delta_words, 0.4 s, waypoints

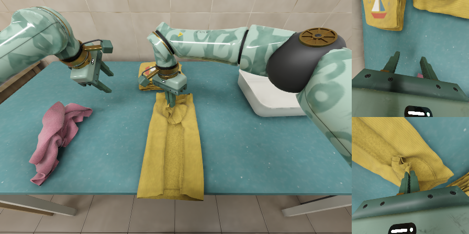R -17 351 376, 6 100 -3, -78 6 63, 3. L -237 281 411, 14 89 44, 1 44 -90, 55. Base. Head 0 49. Camera 417, 0 75 66, 100 0 0

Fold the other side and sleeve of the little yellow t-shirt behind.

R left 15 down 14 away 8 cw 9 tipright 1 close 2 L right 0 tipaway 0 open 1 B500500500 E500500
